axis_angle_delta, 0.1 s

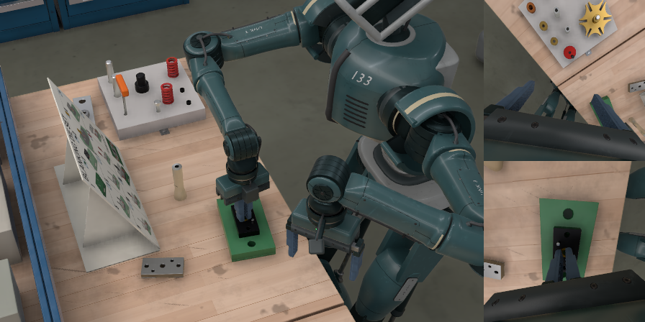R 371 20 53, 0 0 -100, -99 -15 0, 7. L 337 360 245, -1 -2 -100, 66 -75 1, 110. Base. Camera 769 1204 1343, -24 -70 -67, -94 34 -3

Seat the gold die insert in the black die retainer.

right position: -0.1 -0.1 -0.1; rotation: 0.43 0.90 0.00 0.5; gripper: 0.9
left position: 0.1 0.0 -0.1
base: 0.0 0.0 0.0
